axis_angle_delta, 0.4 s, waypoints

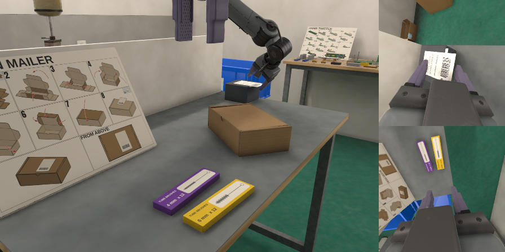R 444 -249 1077, 0 0 -100, 95 -30 0, 46. L 368 627 846, -45 57 -69, 74 -20 -64, 68. Base. Camera 605 -663 1099, -37 87 -34, 92 39 1

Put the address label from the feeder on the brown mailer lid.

right rotation: 0.14 -0.49 -0.86 0.1
left position: 0.0 0.0 0.0; rotation: -0.42 -0.76 -0.49 0.1; gripper: 4.2
base: 0.0 0.0 0.0
